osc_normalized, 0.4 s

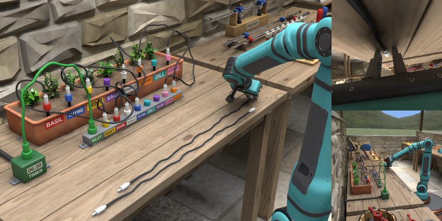R 487 -366 816, 7 -70 -71, 99 11 -1, 22. Camera -297 969 1527, 61 -65 -46, -72 -69 1

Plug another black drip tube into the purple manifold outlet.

[0.001, -0.003, -0.003, 0.000, 0.000, 0.000, 0.72]
